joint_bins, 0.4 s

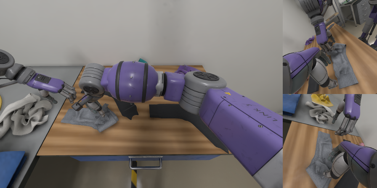R joints 96 -2 -86 85 57 -72 31, 424 188 871, -13 -20 -97, 54 81 -23, 35, tips 15 22 125, 21 71 125, 4 71 125, -13 72 121. L joints 86 71 -66 83 118 -75 -80, 463 346 902, 0 0 -100, -10 100 0, 57, tips 15 -11 125, 21 -82 125, 4 -83 125, -13 -83 121. Torso joints 426. Base. Head 0 50. Camera 165 0 1304, 64 0 -77, 0 -100 0

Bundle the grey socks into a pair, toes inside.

122 163 132 192 90 133 166 92 128 128 128 128 128 128 128 128 128 128 128 128 128 128 128 128 128 128 128 150 128 128 128 128 128 128 128 128 128 128 128 128 128 128 128 128 128 128
